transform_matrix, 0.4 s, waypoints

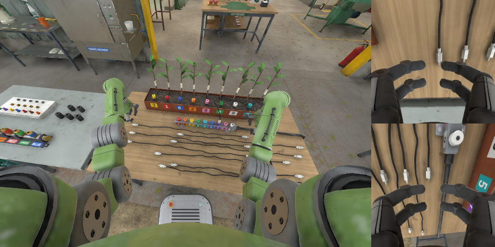R 504 -399 908, 10 -9 -99, 99 -8 11, 24, tips 18 -20 130, 18 20 130, -18 20 131, -18 -20 131. L 616 364 866, 0 0 -100, -98 19 0, 25, tips 18 20 131, 18 -21 130, -18 -20 131, -18 20 130. Base. Head 0 55. Camera 106 0 1525, 57 0 -82, 0 -100 0
right matrix: 0.086 0.991 0.099 0.504 0.993 -0.077 -0.086 -0.399 -0.078 0.105 -0.991 0.908; gripper: 0.024; thumb: 0.018 -0.020 0.130; index: 0.018 0.020 0.130; middle: -0.018 0.020 0.131; ring: -0.018 -0.020 0.131
left matrix: -0.186 -0.982 0.000 0.616 -0.982 0.186 -0.003 0.364 0.002 -0.001 -1.000 0.866; gripper: 0.025; thumb: 0.018 0.020 0.131; index: 0.018 -0.021 0.130; middle: -0.018 -0.020 0.131; ring: -0.018 0.020 0.130
base: 0.000 0.000 0.000
head: 0.001 0.958

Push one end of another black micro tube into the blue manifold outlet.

right matrix: 0.150 0.989 0.003 0.502 0.989 -0.150 0.000 -0.397 0.000 0.003 -1.000 0.867; thumb: 0.018 -0.021 0.130; index: 0.018 0.021 0.130; middle: -0.018 0.020 0.130
left matrix: -0.186 -0.983 0.000 0.616 -0.983 0.186 -0.003 0.364 0.003 0.000 -1.000 0.866; thumb: 0.018 0.021 0.130
